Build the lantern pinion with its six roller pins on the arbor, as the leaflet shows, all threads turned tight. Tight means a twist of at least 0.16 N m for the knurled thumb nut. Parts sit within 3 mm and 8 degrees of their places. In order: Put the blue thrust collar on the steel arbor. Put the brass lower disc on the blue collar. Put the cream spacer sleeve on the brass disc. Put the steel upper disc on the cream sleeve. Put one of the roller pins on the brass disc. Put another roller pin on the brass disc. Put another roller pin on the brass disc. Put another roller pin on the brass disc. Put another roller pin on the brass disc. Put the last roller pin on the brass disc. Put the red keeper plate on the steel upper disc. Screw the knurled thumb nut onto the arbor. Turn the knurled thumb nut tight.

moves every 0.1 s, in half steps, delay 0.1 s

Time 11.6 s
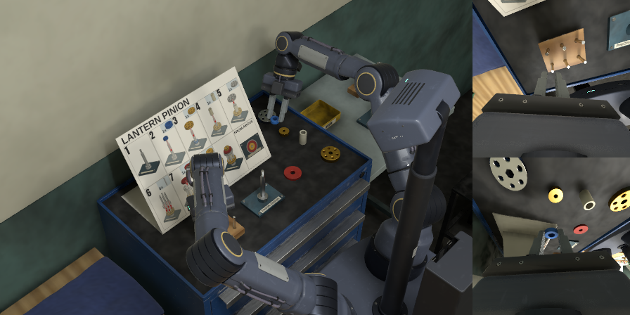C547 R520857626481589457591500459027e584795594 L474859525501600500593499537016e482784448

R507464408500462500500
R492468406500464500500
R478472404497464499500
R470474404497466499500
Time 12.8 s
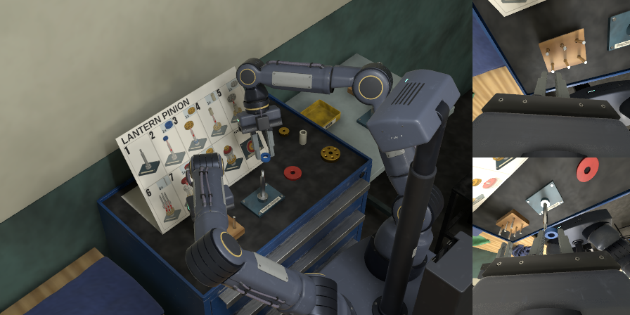C547 R509841571515588456595500531027e576784577 L474859525501600500593499537016e482784449

R499520491
R502508496
hold
hold
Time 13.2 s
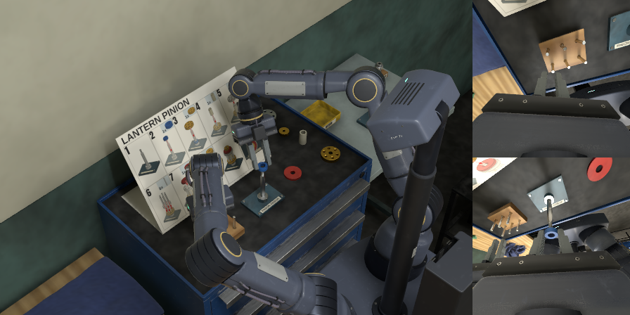C547 R508844567519588457592499540027e573785576 L474859525501600500593499537016e482784449

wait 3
R503500501
hold
hold
R503498501
hold
R502502499
R501508494
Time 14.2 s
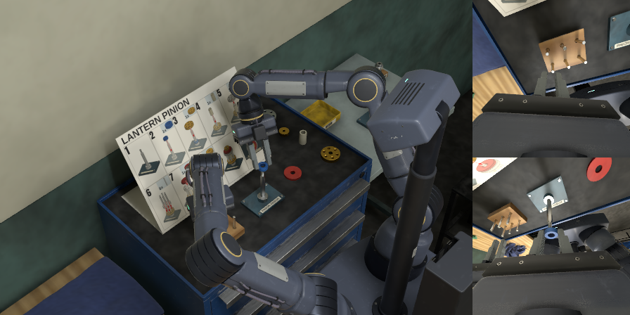C547 R508844567519588457592500540027e573785577 L474859525501600500593499537016e482784448

R501516494
R502520496
R503524501
R503530501
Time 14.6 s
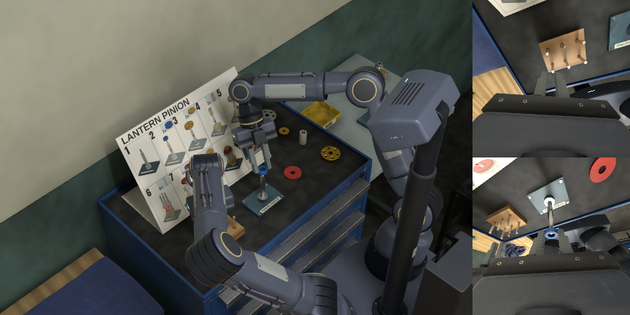C547 R508848566519588457592499540027e573785577 L474859525501600500593499537016e482784448

R503532501
R503534498
R502540499
R502554499e492518517
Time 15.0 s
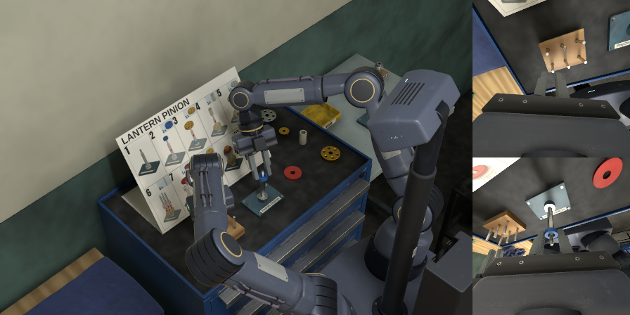C547 R508855566519588457592499540027e572786578 L474859525501600500593499537016e482784448

R503562501
R503564501
R503556501
R502540499
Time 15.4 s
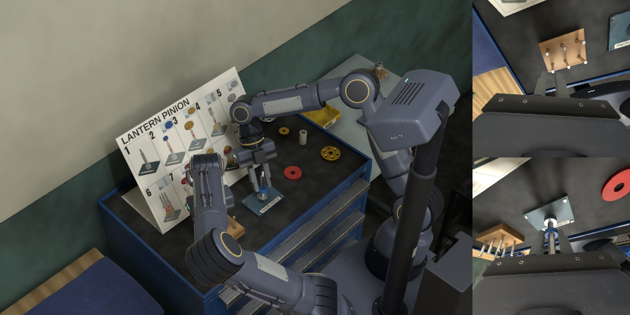C547 R508868566519588457592499540027e570790581 L474859525501600500593499537016e482784448

R503524498
hold
R503500501
hold
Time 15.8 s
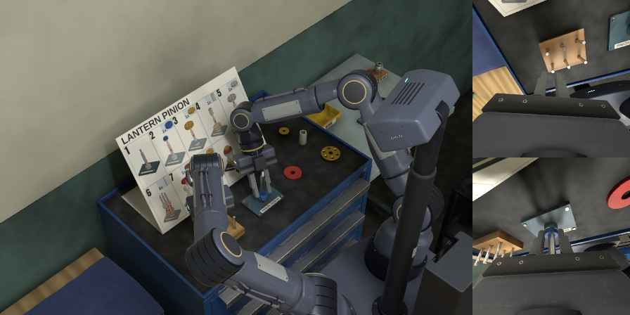C547 R508872566519588457592500540027e569791582 L474859525501600500593499537016e482784448

hold
R502498499500500500512
hold
hold
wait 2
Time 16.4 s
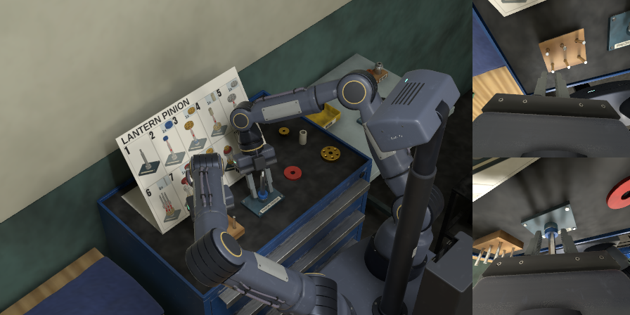C547 R508872566519588457592499540039e569792582 L474859525501600500593499537016e482784448

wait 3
R503480501
R503456501
R502428499
R503414498500500500532
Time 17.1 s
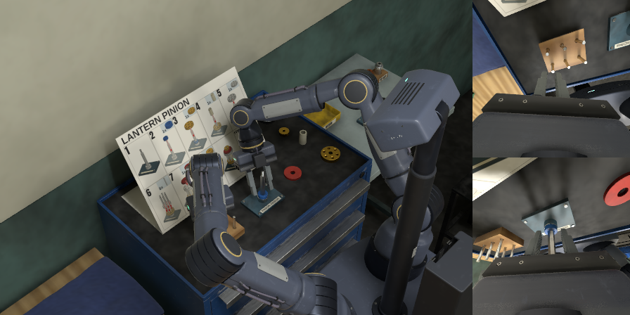C547 R508868567519588457592499540039e570790581 L474859525501600500593499537016e482784448

R503404498
R506404501500498500500
R525430519500494500500
R548464538501492502500
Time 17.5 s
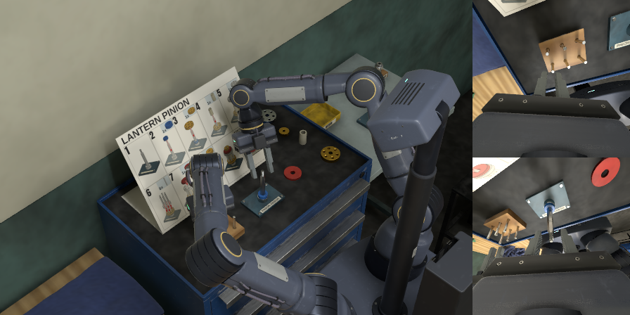C547 R508850567519589457592500540041e573786577 L474859525501600500593499537016e482784448

R568498553503490501500
R576520557504488502500
R578530561504488502500
R578532561504488502500
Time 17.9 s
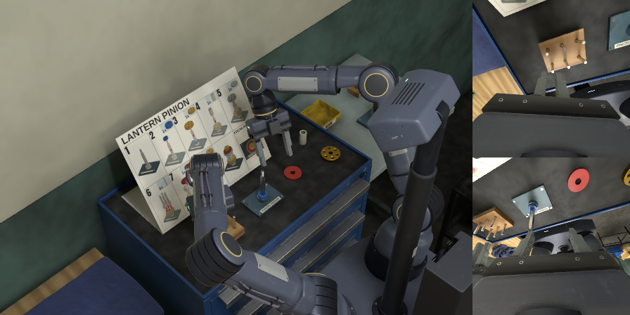C547 R520847576521589460589500546071e582782579 L474859525501600500593499537016e482784448

R576532562503488501500
R576532562503488501500
R578530561504488502500e543500514
R577530559504488502500
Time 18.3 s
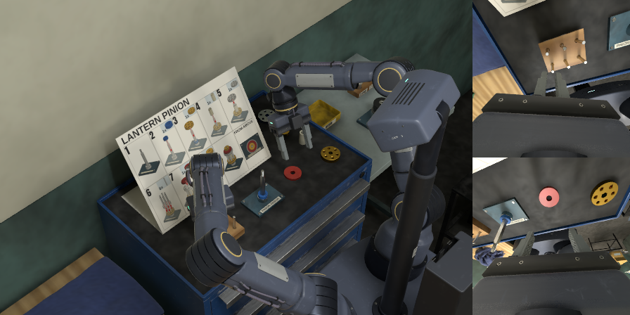C547 R535854589523590464585500553071e592781581 L474859525501600500593499537016e482784448

R578530561504488502500
R574530558504488502500
R570532556504488502500
R566538550504488502500
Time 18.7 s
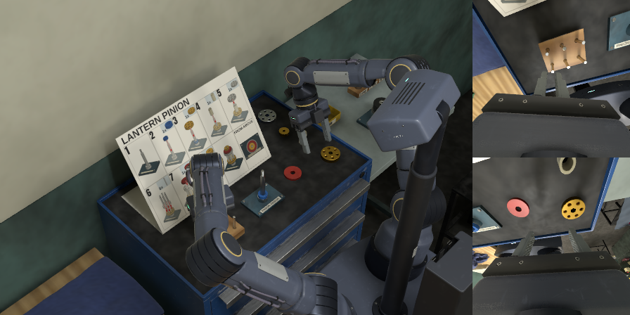C547 R550861601524592468580500560071e600781583 L474859525501600500593499537016e482784449

R547540536504490502500
R524536517503492501500
R509524506
hold
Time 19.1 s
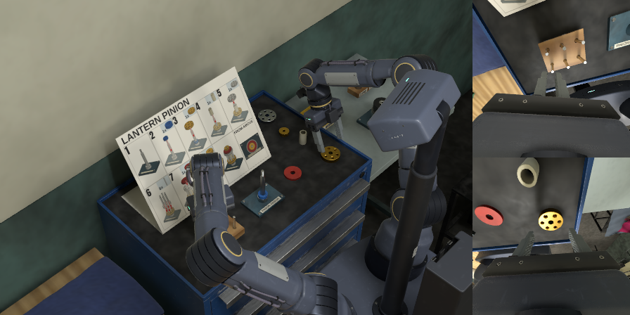C547 R560869609525593472575500566071e604782584 L474859525501600500593499537016e482784449

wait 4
R501498497
hold
hold
hold
R501516497
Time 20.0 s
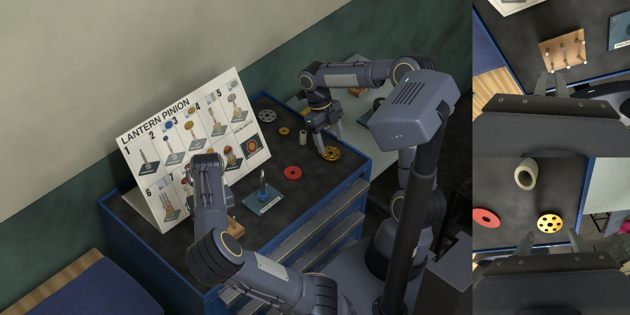C547 R560870609525593472575500567071e603782585 L474859525501600500593499537016e482784449

R499534496
R499542496
R499536498
R501522497
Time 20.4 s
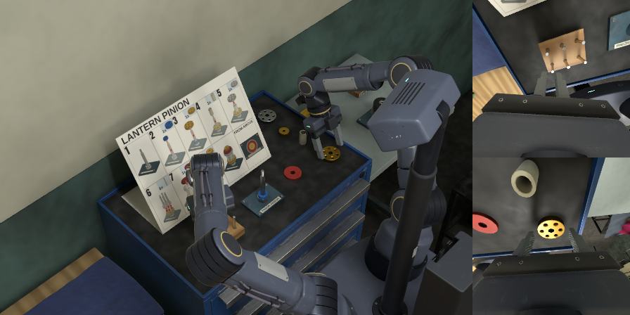C547 R560875609526592472575500567071e602784586 L474859525501600500593499537016e482784449

hold
hold
R500498500
R500498500501500502460
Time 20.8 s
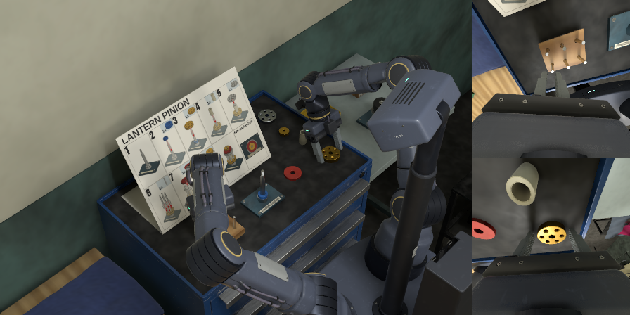C547 R560878609526592472575500567071e601785587 L474859525501600500593499537016e482784449

R502498499501500502460
R502498499500500500460
hold
R501500497500500500460
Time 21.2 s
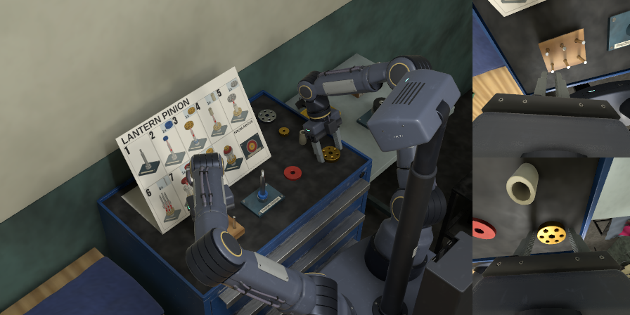C547 R560878609525593472575500567061e601784587 L474859525501600500593499537016e482784449

R501500497500500500490
R501500497500500500490
R502500499500500500490
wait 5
R501480497
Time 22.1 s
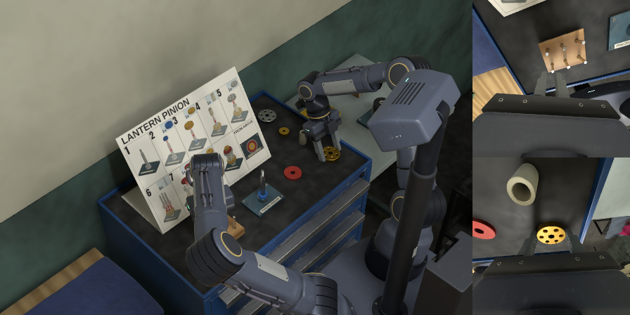C547 R560878609525593472575500567057e601785587 L474859525501600500593499537016e482784449

R497456495500498500500
R481434484
R464426469500498500500
R447432454
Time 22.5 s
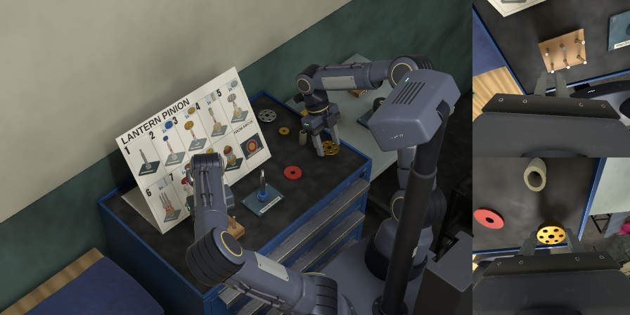C547 R557869607525593472574500567057e602782585 L474859525501600500593499537016e482784449

R434446443500498500500
R428454438
R428458438e466504497
R427458436500498500500
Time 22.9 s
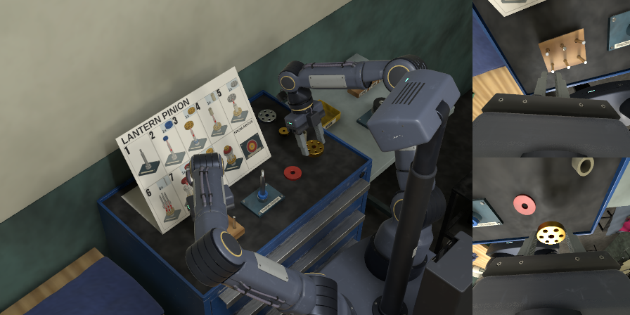C547 R544858596526593473573499568057e598780581 L474859525501600500593499537016e482784449

R429460439
R427458436498498501500
R427458436
R428458438500498500500
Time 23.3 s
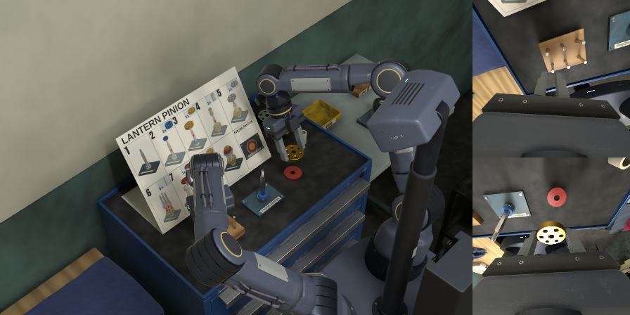C547 R528850583526593473572500569057e589781579 L474859525501600500593499537016e482784448

R429460439
R429462439
R434468443498498501500
R455492458
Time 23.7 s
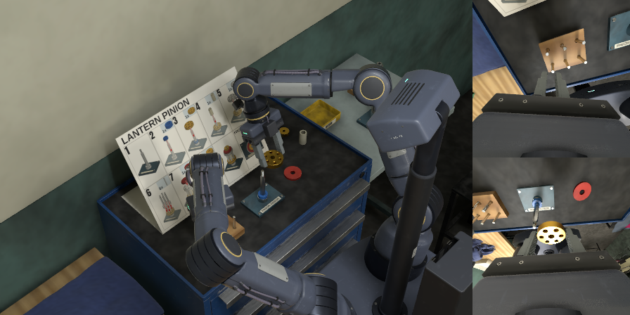C547 R513842570527593473572499570057e577783576 L474859525501600500593499537016e482784448

R477516477
R493520493501500502500
hold
hold
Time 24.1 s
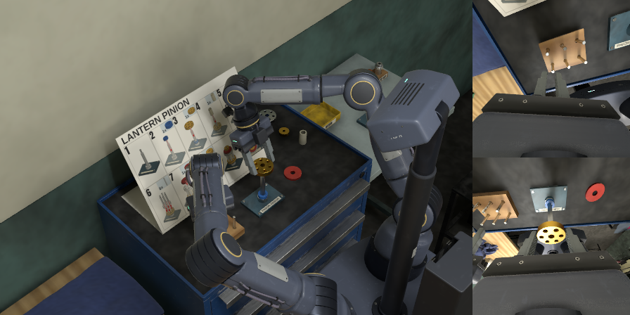C547 R508845566526593474571500570057e570785574 L474859525501600500593499537016e482784448

hold
hold
hold
R504498499
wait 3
R503504501
R503512501
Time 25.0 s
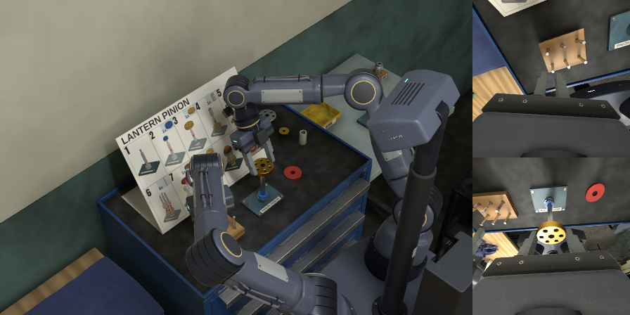C547 R508845566526593474571500570057e571785574 L474859525501600500593499537016e482784448

R503518501
R502518499
R502522499
R503528498
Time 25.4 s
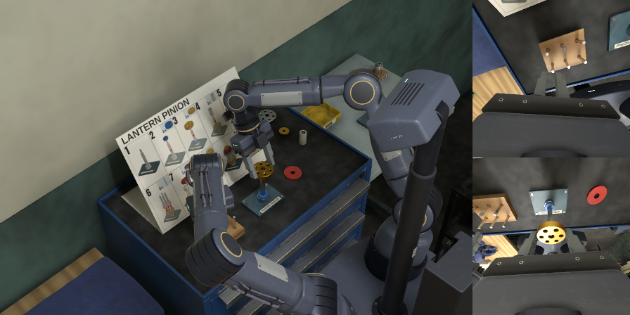C547 R508849566526593474571500570057e570785575 L474859525501600500593499537016e482784448

R503530501
R503528501
R504540499
R504550499
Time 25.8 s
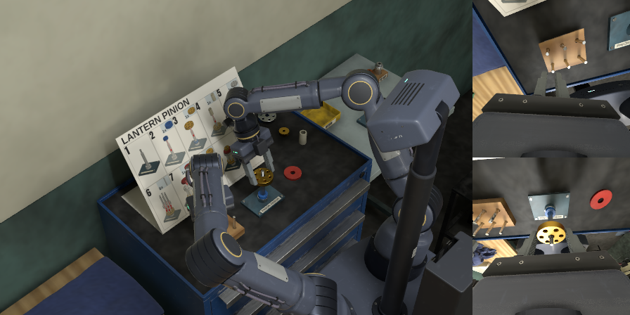C547 R508855566526593474571500570057e570786576 L474859525501600500593499537016e482784448

R504558499
R504556499e488520518
R504542499
R504528499
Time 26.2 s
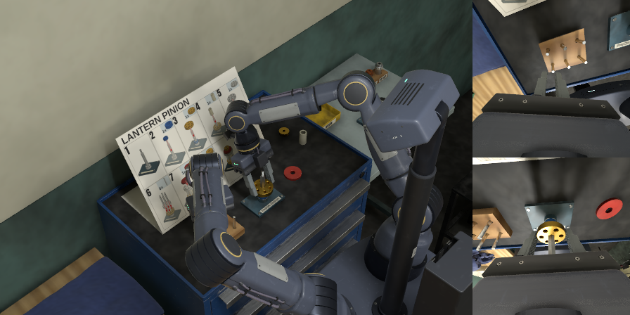C547 R508867566526593474571500570057e568789578 L474859525501600500593499537016e482784448

R504512499
hold
hold
R504500499499500498511
hold
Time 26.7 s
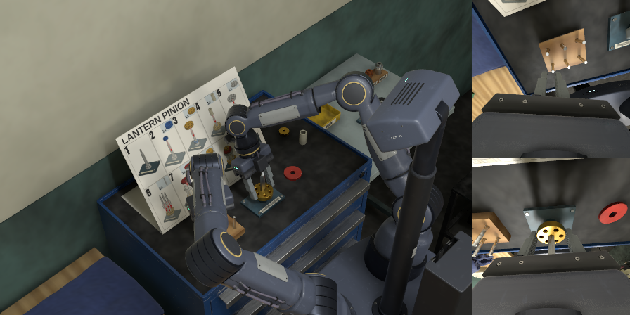C547 R508870566526593474571500570057e567790579 L474859525501600500593499537016e482784448

hold
hold
hold
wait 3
R503476501
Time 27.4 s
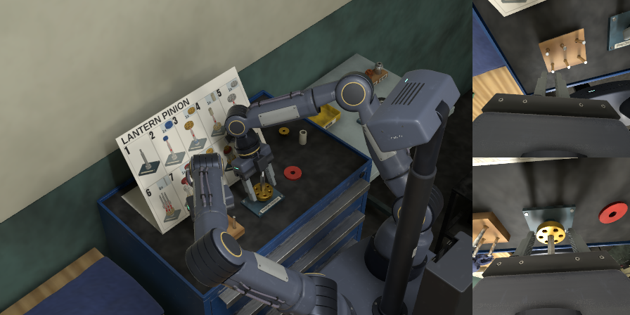C547 R508870566527593473571500570068e567791579 L474859525501600500593499537016e482784448

R503452501
R502426499501500502500
R502410499501500502467
R505400504
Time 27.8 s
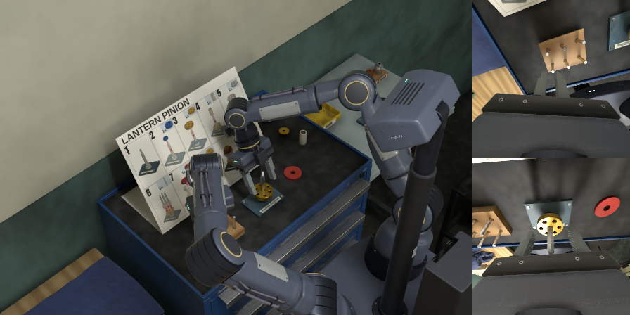C547 R508862566527593473571500570068e569788578 L474859525501600500593499537016e482784448

R510406515501500502500
R528444544505500504500
R544488572508500509500
R554516589511500509500
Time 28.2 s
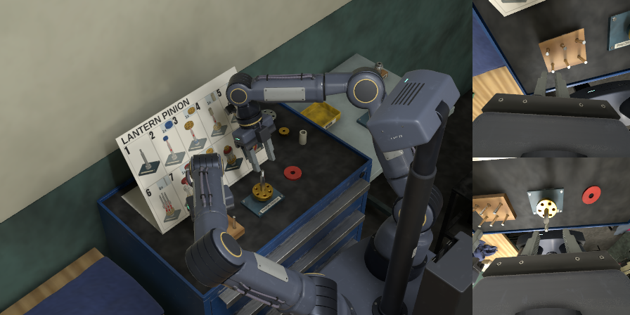C547 R510844570525594475571500570040e574784575 L474859525501600500593499537016e482784449

R553522592512500511500
R552522590512502511500
R552522590511502512500
R552522590512500511500
